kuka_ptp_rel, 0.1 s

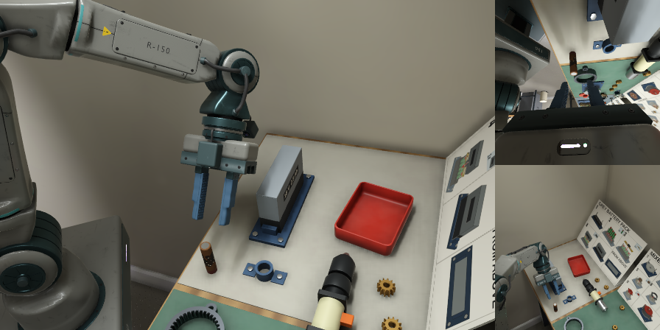R joints -6 8 1 115 -28 87 -37, 378 -65 112, -37 -52 -77, 81 -59 1, 36. Torso joints 404. Camera 385 -561 604, 10 77 -63, 97 -23 -13

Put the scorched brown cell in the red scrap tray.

PTP_REL {A1 -0.06, A2 0.38, A3 -0.05, A4 1.08, A5 -0.57, A6 -0.30, A7 0.72}
